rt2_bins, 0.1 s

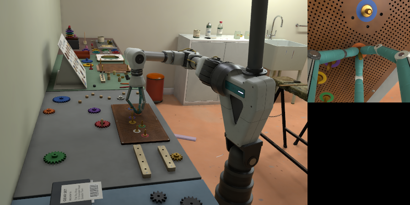R 301 -498 23, -6 1 -100, -99 13 6, 4, tips 0 -6 199, 8 5 200, -8 6 200. Base. Camera 741 794 625, -35 -86 -37, -93 36 6

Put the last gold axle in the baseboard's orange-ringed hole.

0 128 128 127 128 128 128 255 128 128 128 127 127 128 129 128 128 128 128 128
